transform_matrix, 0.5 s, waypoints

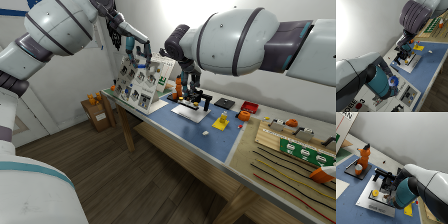R 740 333 142, 0 0 -100, 99 -13 0, 11, tips 21 36 153, 23 80 154, 9 55 93. L 613 545 272, 1 0 -100, -89 46 0, 20, tips 22 -30 153, 23 -84 155, 9 -56 78. Camera 248 58 378, 63 54 -55, 65 -76 0
right matrix: 0.133 0.991 -0.004 0.740 0.991 -0.133 0.003 0.333 0.002 -0.004 -1.000 0.142; gripper: 0.011; thumb: 0.021 0.036 0.153; index: 0.023 0.080 0.154; middle: 0.009 0.055 0.093
left matrix: -0.461 -0.887 0.006 0.613 -0.887 0.461 0.002 0.545 -0.004 -0.005 -1.000 0.272; gripper: 0.020; thumb: 0.022 -0.030 0.153; index: 0.023 -0.084 0.155; middle: 0.009 -0.056 0.078

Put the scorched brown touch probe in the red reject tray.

right matrix: 0.150 0.989 -0.003 0.738 0.989 -0.150 0.002 0.330 0.001 -0.004 -1.000 0.115; gripper: 0.000; thumb: 0.021 0.046 0.153; index: 0.024 0.072 0.155
left matrix: -0.461 -0.887 0.006 0.613 -0.887 0.461 0.001 0.545 -0.004 -0.005 -1.000 0.272; gripper: 0.004; thumb: 0.023 -0.041 0.151; index: 0.024 -0.073 0.153
